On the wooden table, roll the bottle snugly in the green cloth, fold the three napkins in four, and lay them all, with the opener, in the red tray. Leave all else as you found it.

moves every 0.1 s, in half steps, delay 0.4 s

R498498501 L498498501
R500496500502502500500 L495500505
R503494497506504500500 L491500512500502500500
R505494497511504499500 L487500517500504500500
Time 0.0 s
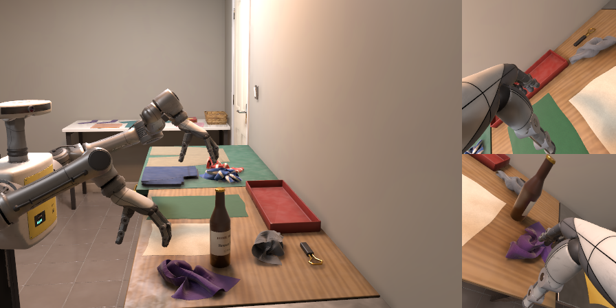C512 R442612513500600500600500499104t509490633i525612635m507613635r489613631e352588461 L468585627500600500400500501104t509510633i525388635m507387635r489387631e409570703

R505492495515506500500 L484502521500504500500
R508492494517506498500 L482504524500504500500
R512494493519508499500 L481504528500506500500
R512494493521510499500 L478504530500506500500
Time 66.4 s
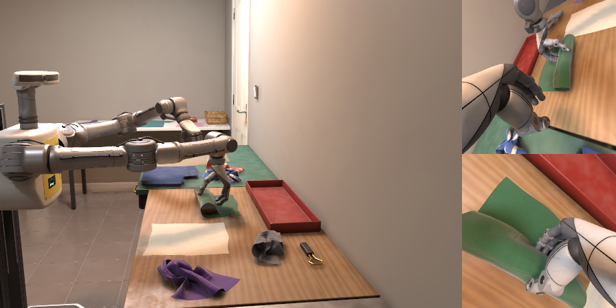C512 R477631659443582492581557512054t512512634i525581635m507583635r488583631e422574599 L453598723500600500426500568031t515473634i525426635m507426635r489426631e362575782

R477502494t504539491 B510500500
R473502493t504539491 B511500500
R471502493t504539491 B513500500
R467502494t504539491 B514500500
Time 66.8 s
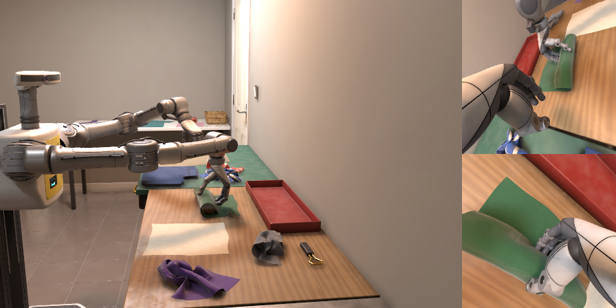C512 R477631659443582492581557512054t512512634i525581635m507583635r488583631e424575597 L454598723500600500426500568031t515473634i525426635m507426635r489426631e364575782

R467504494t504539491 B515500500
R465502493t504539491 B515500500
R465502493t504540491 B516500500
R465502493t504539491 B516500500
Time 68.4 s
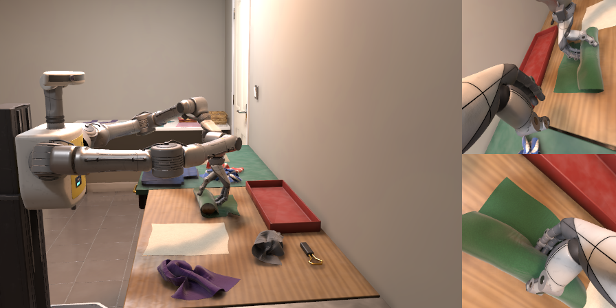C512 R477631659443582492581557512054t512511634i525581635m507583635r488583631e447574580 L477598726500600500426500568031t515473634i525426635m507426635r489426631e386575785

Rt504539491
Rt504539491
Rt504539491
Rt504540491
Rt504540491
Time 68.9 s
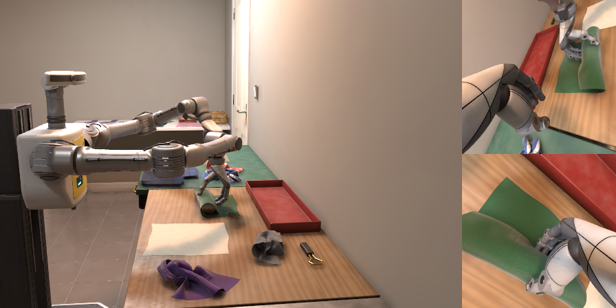C512 R476631659443582492581557512054t512511634i525581635m507583635r488583631e448574580 L477598726500600500426500568031t515473634i525426635m507426635r489426631e387575785

Rt504539491
Rt504539491
R499498498500500500500t504539491
Rt504540491
Rt504539491
Rt504539491
Rt504539491
Rt504539492
Rt502530495i499489498m499493499r500501500
Rt500509500i500505501m499507501r500510501
Rt498492500i500518500m500516500r500517500
Rt498488500i500519500m500517500r500515500
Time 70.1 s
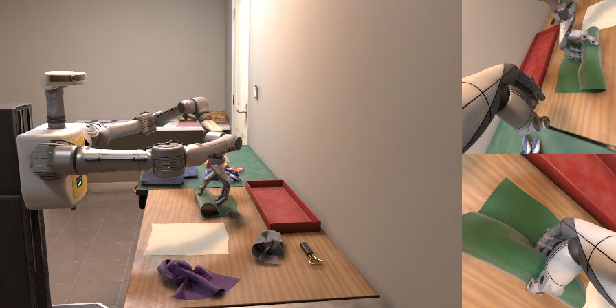C512 R477631659444582492581557512054t512512634i525581635m507583635r488583631e448574580 L477598726500600500426500568031t515473634i525426635m507426635r489426631e387575785

Rt498487499i500514499m500512499
Rt499494499i500504499m500504499
Rt500499500
hold
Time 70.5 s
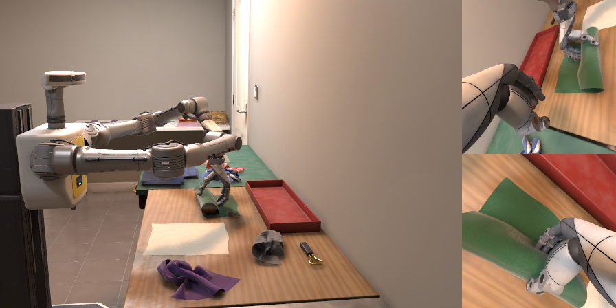C512 R476631659443582492581557512068t512510635i525593636m507594636r488596632e448574580 L477598726500600500426500568031t515473634i525426635m507426635r489426631e387575785

hold
Rm500500501
hold
Rt500502500
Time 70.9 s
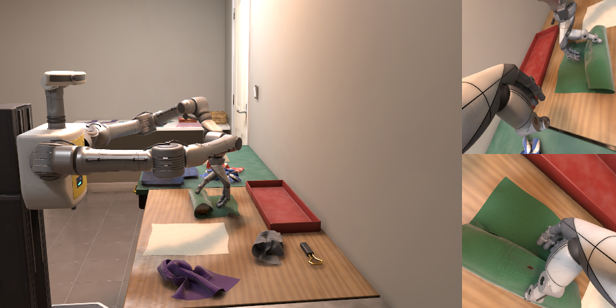C512 R476631659443582492581557512085t510500634i525601635m507601635r488601631e448574580 L477598726500600500426500568031t515473634i525426635m507426635r489426631e387575785

R497498497502500492500
R493496496502500484500
R488494497503500478500
R488494497504500474500t501504500
R488496497506500468500
R488498497505500462500
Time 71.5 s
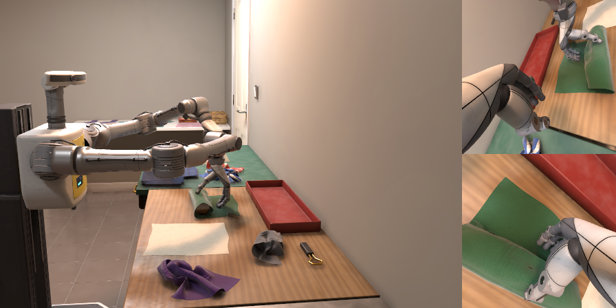C512 R477631659445583493582556512085t510500634i525601635m507601636r488601631e448574579 L477598726500600500426500568031t515473634i525426635m507426635r489426631e387575785

R488502497506500460500t501507501
R491506496506500460500t501508501
R493506496508500461500t501508501
R490500498508500461500t501503500
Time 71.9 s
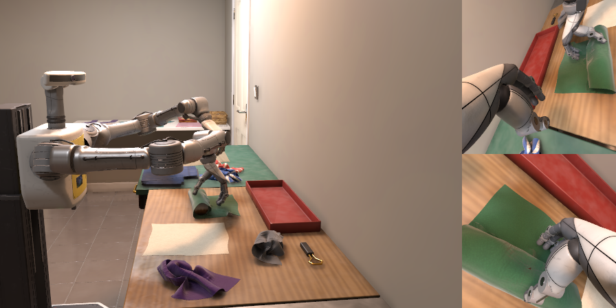C512 R475630659462592495591538513087t510498633i525601635m507601636r488601631e447570573 L477598726500600500426500568031t515473634i525426635m507426635r489426631e387575785

R486498497505500462500t500498500
R486500497505500462500t499497500
R488504497505500462500
R491506496505500462500t500499500
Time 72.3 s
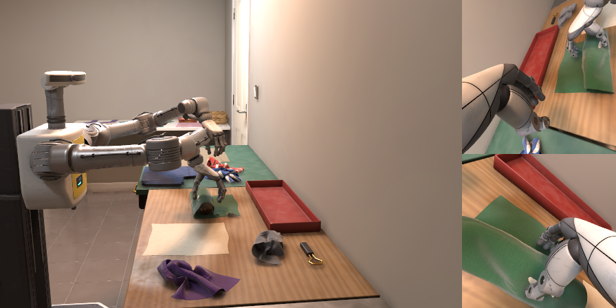C512 R475630659490599499599510514081t511504634i525601635m507601636r488601631e446566569 L478599726500600500426500568031t515473634i525426635m507426635r489426631e387575785

R493506496505500462500t500499500
R490506498505500462500
R490504498505500470500
R492504498503500478500
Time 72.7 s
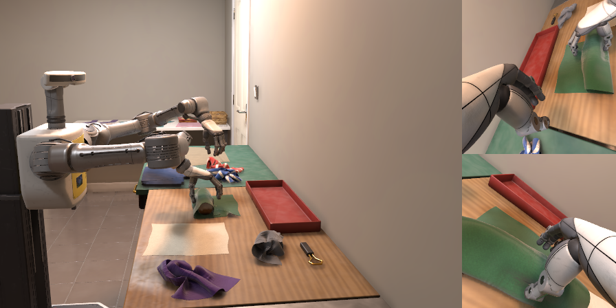C512 R473631659519598503597481514083t511502634i525601635m507601636r488601631e446565569 L477598726500600500426500568031t515473634i525426635m507426635r489426631e387575785

R497504497501500486500
Rt500501500
hold
hold
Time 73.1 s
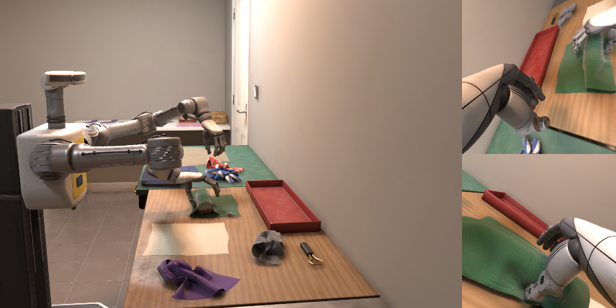C512 R473631658544589507589455513084t510501634i525601635m507601636r488601631e447567572 L477598726500600500426500568031t515473634i525426635m507426635r489426631e387575785

hold
hold
hold
hold
R497498497498502508500
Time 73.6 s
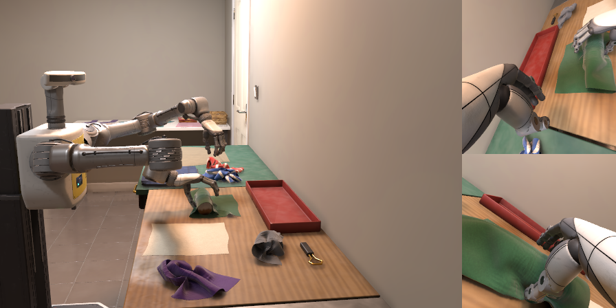C512 R473632658549587508586450513084t510501634i525601635m507601636r488601631e447568573 L477598726500600500426500568031t515473634i525426635m507426635r489426631e387575785

R493496496496502516500
R491492496497500520500
R491492496496500524500
R495494497495500528500e497496487
R500496498495500528500
R504502499497500528500
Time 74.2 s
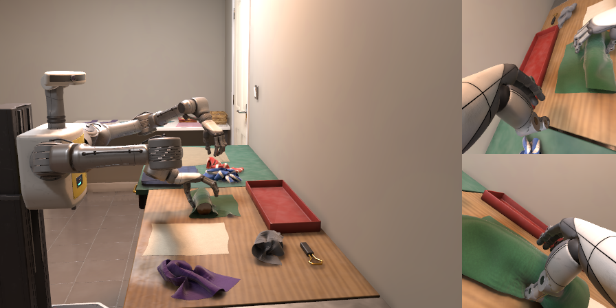C512 R472631658543590506589457513083t511502634i525601635m507601636r488601631e447567572 L477599726500600500426500568031t515473634i525426635m507426635r489426631e387575785

R504506499498500526500
R504506499497500522500
R504504499498500516500
R502502499500500508500
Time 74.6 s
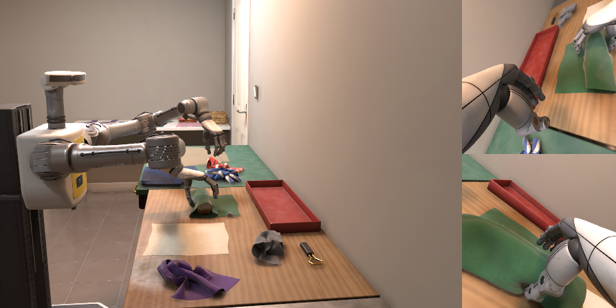C512 R470631658524597502596476514083t511502634i525601635m507601636r488601631e446565570 L477598726500600500426500568031t515473634i525426635m507426635r489426631e387575785

R500500498
hold
hold
Rt500503500i500494501m500497500r500497500
